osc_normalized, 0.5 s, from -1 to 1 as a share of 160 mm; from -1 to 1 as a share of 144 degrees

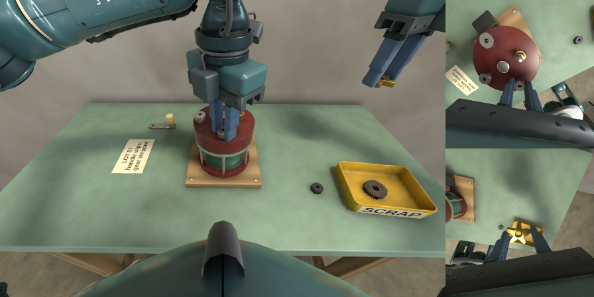R 429 -284 216, 0 0 -100, 41 -91 0, 44. L 359 -2 151, 0 0 -100, -72 -69 0, 22. Base. Head 0 46. Camera 110 0 357, 70 0 -72, 0 -100 0

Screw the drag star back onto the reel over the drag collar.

[0.000, 0.000, 0.000, 0.000, 0.000, 0.000, 0.38, 0.001, -0.001, 0.005, 0.000, 0.000, -0.081, 0.78, 0.000, 0.000, 0.000, 0.000, 0.000]
